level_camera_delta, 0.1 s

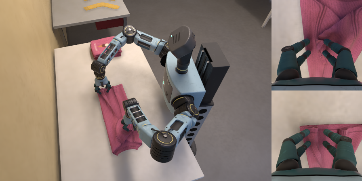R -230 1028 821, 0 100 0, 96 0 29, 34, tips 19 -25 131, 19 25 131, -19 25 131, -19 -25 131. L -31 1024 541, 0 100 0, -96 0 -29, 34, tips 19 25 131, 19 -25 131, -19 -25 131, -19 25 131. Base. Camera 1057, 0 78 62, 100 0 0

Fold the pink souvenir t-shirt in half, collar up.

R511499503500500500501t500500500i500501500m500501500r500500500 L511499503500500500501i500499500m500500500r500500500 B500500500
